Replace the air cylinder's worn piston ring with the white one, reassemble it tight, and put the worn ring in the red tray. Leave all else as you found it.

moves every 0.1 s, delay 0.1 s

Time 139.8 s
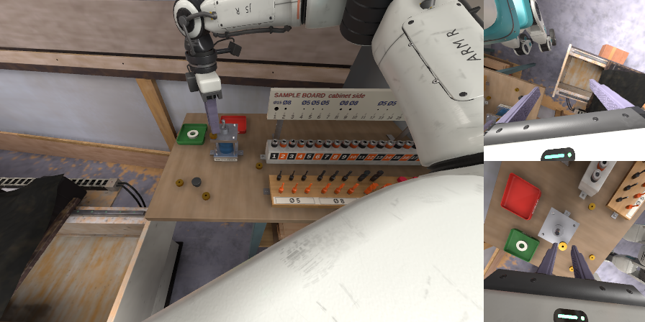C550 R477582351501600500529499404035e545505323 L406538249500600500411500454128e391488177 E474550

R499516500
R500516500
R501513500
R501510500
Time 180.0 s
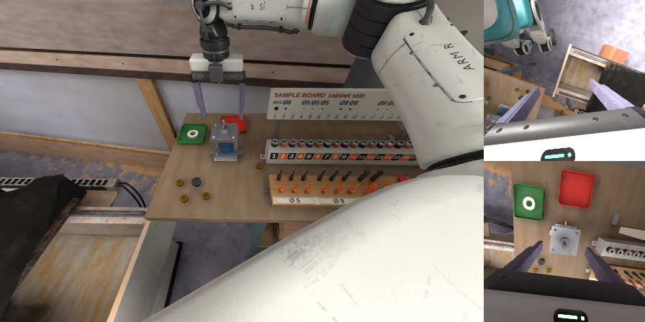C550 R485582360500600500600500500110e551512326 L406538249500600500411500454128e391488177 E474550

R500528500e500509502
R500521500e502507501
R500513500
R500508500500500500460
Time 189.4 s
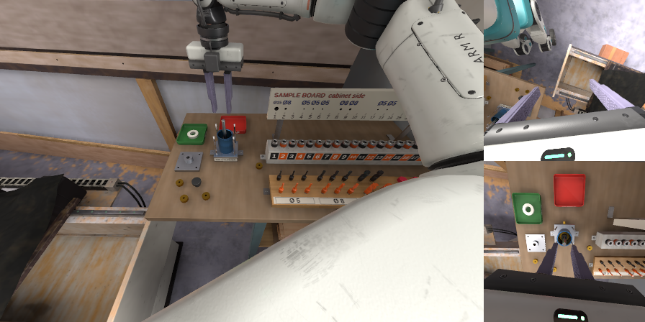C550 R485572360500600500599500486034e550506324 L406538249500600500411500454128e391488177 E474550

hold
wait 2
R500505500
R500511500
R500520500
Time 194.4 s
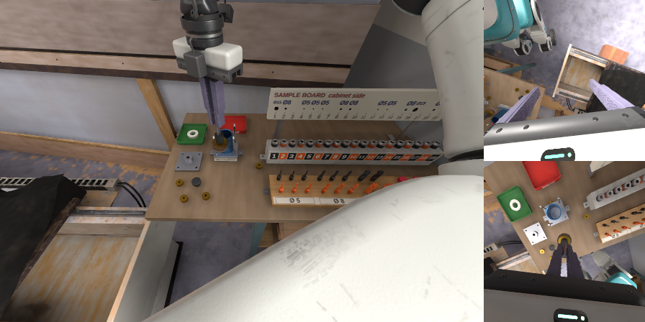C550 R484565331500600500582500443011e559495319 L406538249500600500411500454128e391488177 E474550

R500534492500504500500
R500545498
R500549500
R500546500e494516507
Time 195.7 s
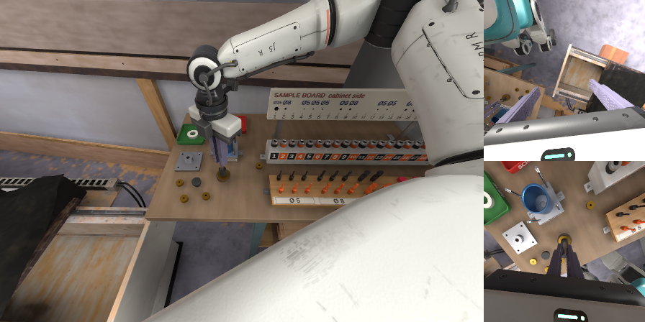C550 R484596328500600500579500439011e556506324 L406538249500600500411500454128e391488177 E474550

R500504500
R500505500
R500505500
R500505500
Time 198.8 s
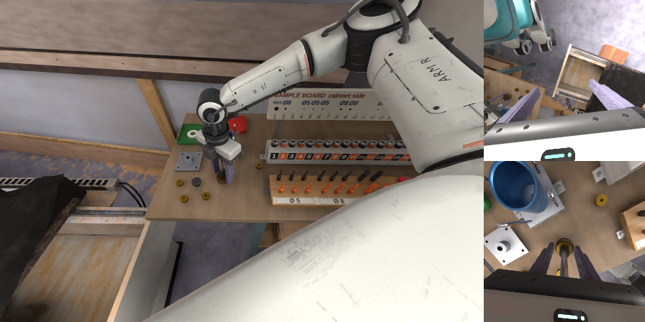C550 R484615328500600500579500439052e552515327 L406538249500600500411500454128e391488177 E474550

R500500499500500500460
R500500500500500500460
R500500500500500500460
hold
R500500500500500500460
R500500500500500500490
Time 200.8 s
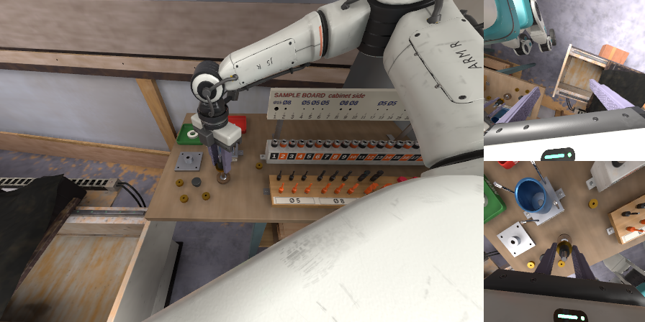C550 R484598328500600500579500439039e556506324 L406538249500600500411500454128e391488177 E474550

R500468500
R501469500
R505474501
R510483501
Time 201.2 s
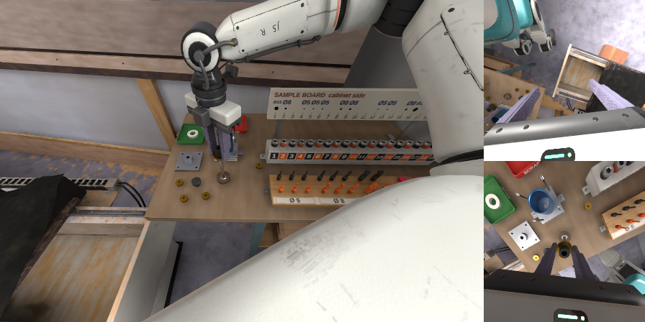C550 R485584328500600500579500439039e559500322 L406538249500600500411500454128e391488177 E474550

R519499501
R527515502
R531527503
R532533502
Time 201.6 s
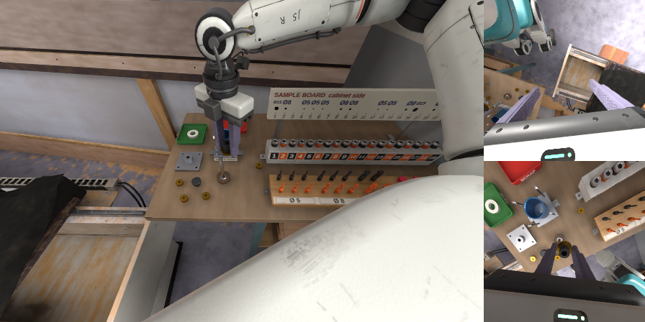C550 R494586329500600500579501439039e569503322 L406538249500600500411500454128e391488177 E474550

R531539502
R528544502
R521548501
R513546500e506526506
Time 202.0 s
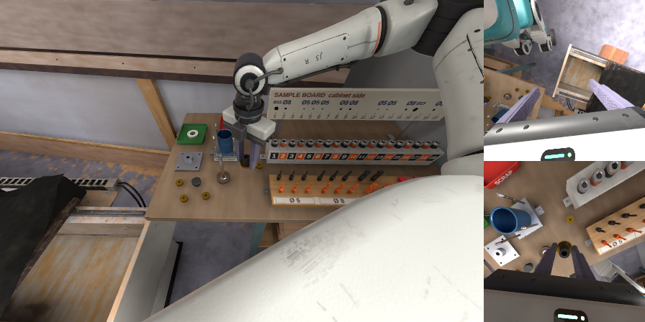C550 R507604330500600500579500439039e577512324 L406538249500600500411500454128e391488177 E474550

R507534500e503521505
R502519501
R500507500
hold
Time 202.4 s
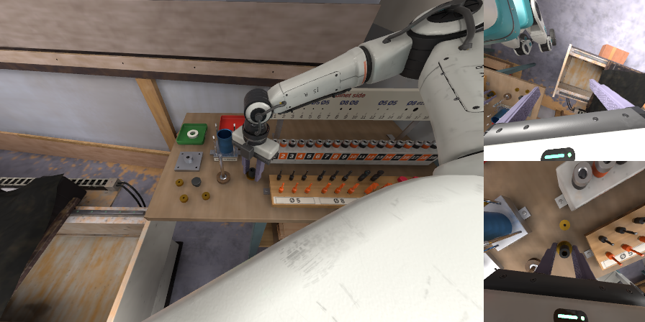C550 R509617330500600500579500439039e577518325 L406538249500600500411500454128e391488177 E474550

R500500500
hold
hold
R500503500
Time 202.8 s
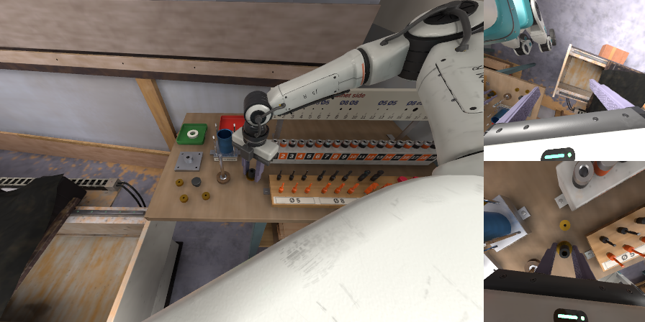C550 R509617330500600500579500439039e577518325 L406538249500600500411500454128e391488177 E474550

R500506500
R500507500
R499506500
R499504500
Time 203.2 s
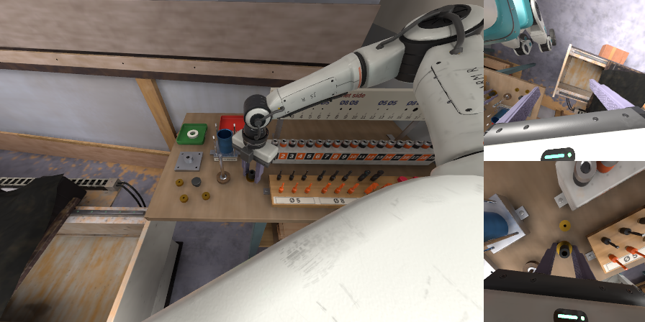C550 R509620330500600500579500439039e576519326 L406538249500600500411500454128e391488177 E474550

R500501500
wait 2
R500501500499500500513
hold
R500501500500500500500
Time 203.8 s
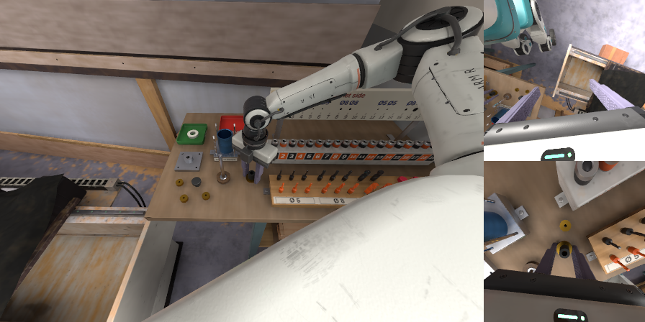C550 R509620330500600500579500439039e576520326 L406538249500600500411500454128e391488177 E474550

hold
hold
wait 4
L499500500500499500500
L497500499501497500500
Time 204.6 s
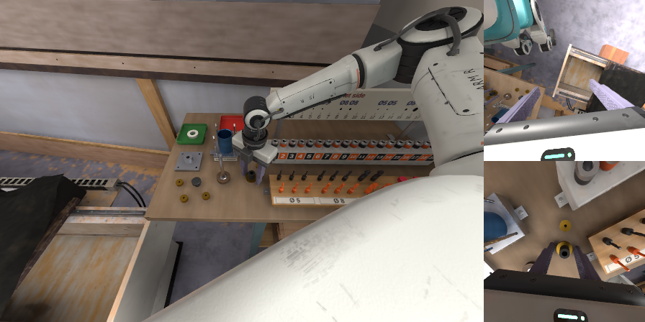C550 R509621330500600500579500439052e576520326 L406538249500600500411500454128e391488177 E474550

L495499498501494500500
L494499497502492500500e501502492
L493499497502490500500e502502490
L491499496503488500500e501504488
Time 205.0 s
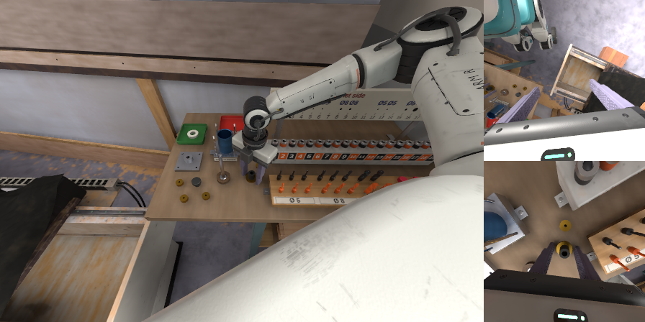C550 R509621330500600500579500439052e576520326 L403537248500600502416501446128e391489174 E474550

L489500495503486499500e501505487
L488500494504485499500e501507485
L487500494504483499500e501509484
L486500493504481498500e501510484
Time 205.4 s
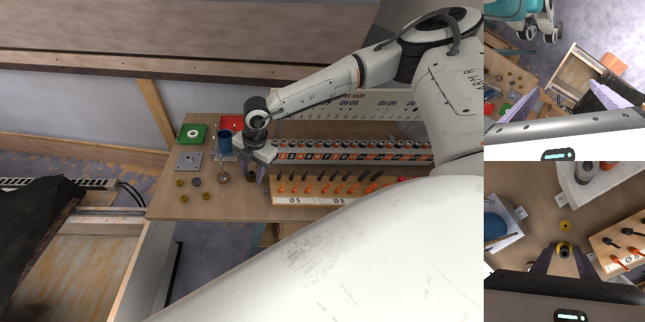C550 R509621330500600500579500439052e576520326 L399537246500600508430506429128e392492168 E474550

L486501493505479497500e500512483
L486502493505478497500e500513483
L486504493505478496500e500515484
L486505494505477495500e500517484
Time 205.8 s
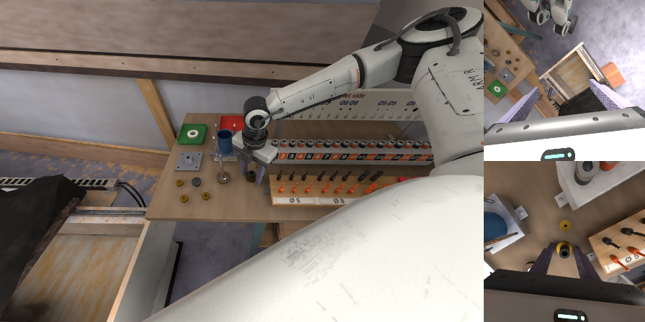C550 R509621330500600500579500439052e576520326 L392538242501599516457515411128e392498160 E474550

L486506495506476494500e499519485
L488507497506476493500e499519486
L489508499505476492500
L490509500505477491500
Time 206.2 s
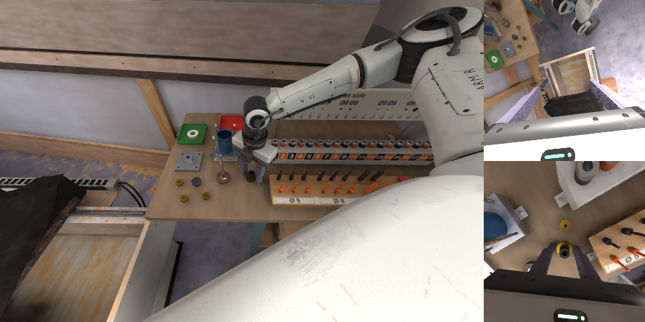C550 R509621330500600500579500439052e576520326 L387541241504597526493526404128e391507155 E474550

L492510502505477490500e495525493
L494510505505477489500e494524497
L496510508504478489500e493523501
L498510510503479489500e492522504
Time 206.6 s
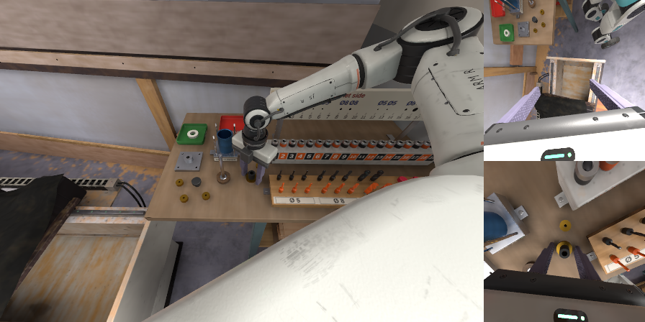C550 R509621330500600500579500439052e576520326 L384545242508593535531531410128e389518153 E474550

L500510513503479488500e492522505
L501509516502480488500e491520508
L503508518501481489500e490518511
L505507519501482489500e490515513
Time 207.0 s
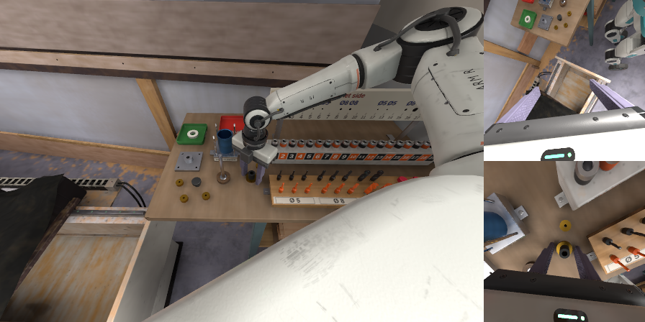C550 R509621330500600500579500439052e576520326 L384549249513590542562526426128e385527156 E474550

L506505520501483490500e490512514
L507503521500484490500e490508516
L508501522499484491500e491506517
L508500521499485492500e492503517
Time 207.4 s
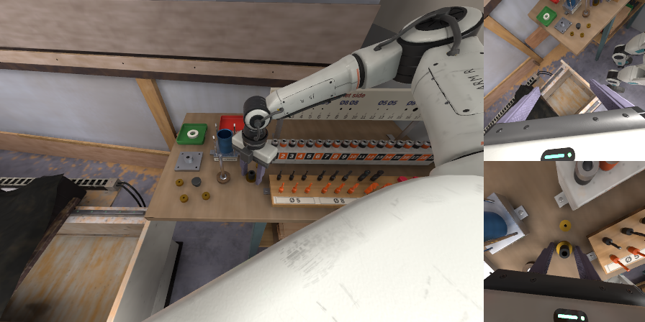C550 R509621330500600500579500439052e576520326 L386551258515587546582515445128e381531163 E474550

L508499520499485493500e493501518
L508498519499485494500e493500518
L507497519499486495500
L507497517499486496500
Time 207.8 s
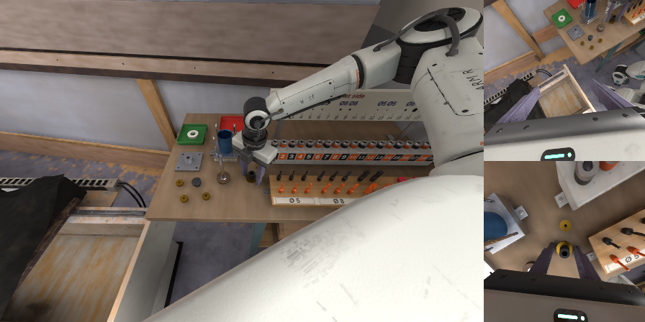C550 R509621330500600500579500439052e576520326 L390551266513587548594505465128e377532171 E474550

Re500500499 L505496515498486497500e498483510
L504495514498486498500e500477506
L503493514499483498500e500477508
L501491514499481498500e500477510
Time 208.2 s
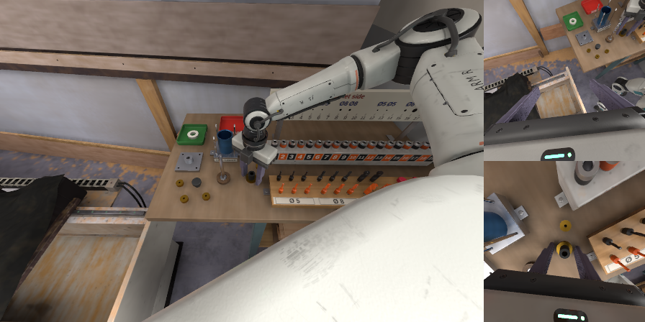C550 R509621330500600500579500439052e576520326 L392550272508587548598501481128e376527176 E474550

L500491512499483499500e501477508
L500493508500487500500e501484506
L498494506501488500500e502486505
L498495505501489500500e502488503
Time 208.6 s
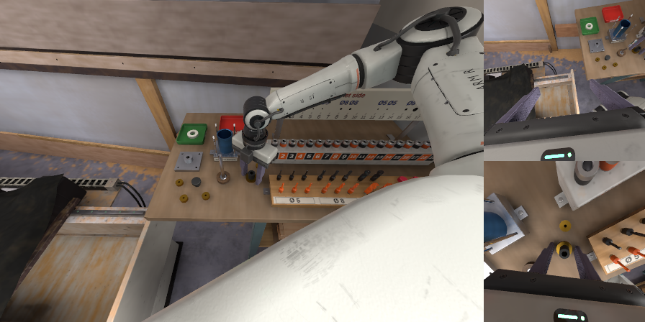C550 R509621330500600500579500439052e576520326 L392546277498588548600500505128e376519179 E474550

L498494504501490500500e502489503
L497495503500491500500e502489503
L496495503500492500500e502490502
L497496502501493501500e502492501
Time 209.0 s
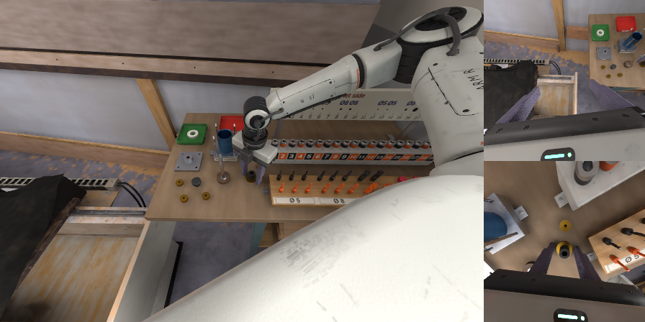C550 R509621330500600500579500439052e576520326 L391544278491587548598499521128e377514180 E474550

L497496501501494501500e502493500
L498497501501495500500e502494500
L498498501501497500500
L499499500500498500500
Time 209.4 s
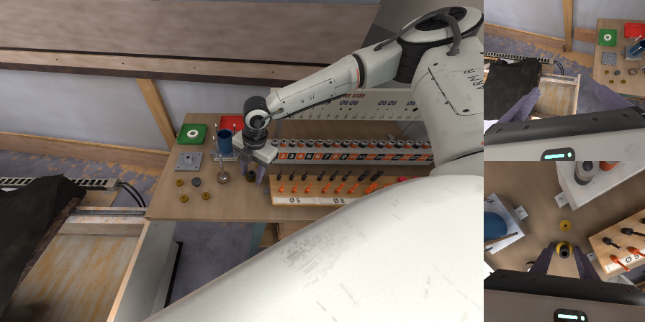C550 R509621330500600500579500439052e576520326 L389542279486587548596500529128e378511180 E474550

L500500500500499500500
L500500500
hold
hold
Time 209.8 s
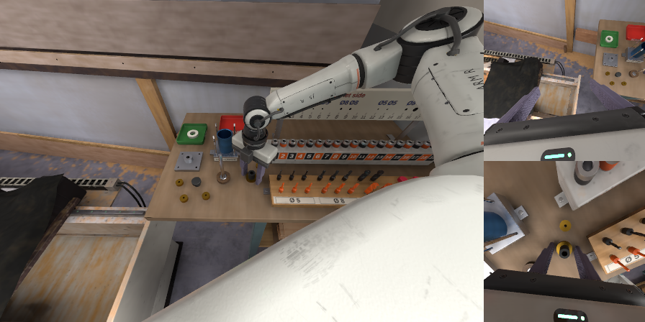C550 R509621330500600500579500439052e576520326 L389542279485587548595500530128e378511180 E474550

R500492500 L507504503501503501460
R500483500 L516508507503506501460
R500470500 L529515511506510502460
R499460500500500500508 L539521515509514502460
